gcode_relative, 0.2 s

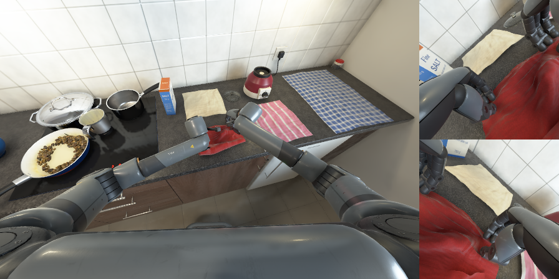R 634 -135 917, 2 1 -100, 96 30 3, 16, tips 17 30 124, 25 63 125, 6 63 125, -14 63 121. L 589 33 916, 4 0 -100, -99 -11 -4, 5, tips 17 -38 122, 25 -59 124, 6 -61 124, -13 -56 121. Base. Head -2 55. Camera 121 -2 1520, 57 -2 -82, -3 -100 0

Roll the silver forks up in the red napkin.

T1 G91 G1 X0.6 Y0.3 Z0.3 A0.9 B-2.7 C0.0 S12.2
T1 M100 (thumb) 0.2 7.5 -1.7
T1 M100 (index) -0.1 -2.8 -0.8
T1 M100 (middle) 0.0 -1.6 -1.0
T1 M100 (ring) 0.8 -5.9 0.0
T2 G91 G1 X-0.2 Y0.2 Z0.3 A0.4 B-1.8 C0.0 S10.7
T2 M100 (thumb) -0.2 1.4 0.0
T2 M100 (index) 0.2 -2.2 0.2
T2 M100 (ring) 0.0 -3.8 0.0
